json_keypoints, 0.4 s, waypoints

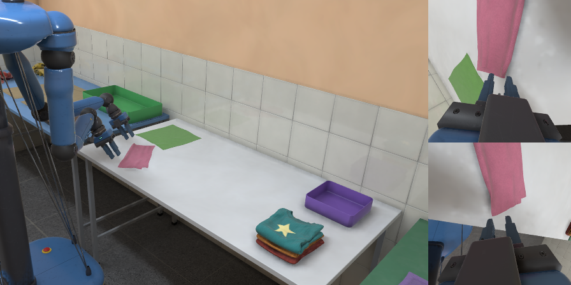R 365 -114 66, 33 -41 -85, 53 -67 52, 27. L 554 34 65, 32 -41 -86, -53 67 -52, 26. Base. Camera -638 -1684 953, 67 62 -40, 69 -72 5
{"right": {"points": [325.7, -65.0, 168.4, 352.8, -98.1, 53.9, 377.5, -129.2, 78.2]}, "left": {"points": [515.9, 82.9, 167.4, 541.9, 49.2, 52.9, 566.1, 18.3, 76.7]}, "base": [0.0, 0.0, 0.000]}

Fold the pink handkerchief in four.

{"right": {"points": [362.7, -106.9, 175.3, 380.0, -126.8, 56.2, 406.6, -156.9, 73.0]}, "left": {"points": [540.2, 50.8, 174.2, 557.6, 28.1, 56.1, 578.9, 0.3, 70.7]}, "base": [0.1, -0.1, 0.000]}
